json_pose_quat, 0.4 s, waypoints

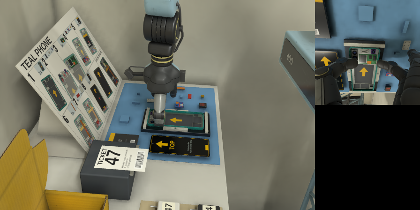R 442 -232 25, -1 -3 -100, -11 -99 3, 45, tips 0 -35 158, 30 109 168, 0 33 160, -30 112 168. Camera 475 609 618, -2 -83 -55, -100 1 2
{"arm": {"position": [0.442, -0.232, 0.025], "rotation": [0.014, 0.998, -0.054, -0.004], "gripper": 0.045, "thumb": [0.000, -0.035, 0.158], "index": [0.030, 0.109, 0.168], "middle": [0.000, 0.033, 0.160], "ring": [-0.030, 0.112, 0.168]}}

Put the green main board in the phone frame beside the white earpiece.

{"arm": {"position": [0.437, -0.236, 0.034], "rotation": [0.018, 0.997, -0.076, -0.003], "gripper": 0.037, "thumb": [0.000, -0.031, 0.158], "index": [0.030, 0.124, 0.157], "middle": [0.000, 0.026, 0.160], "ring": [-0.030, 0.124, 0.156]}}
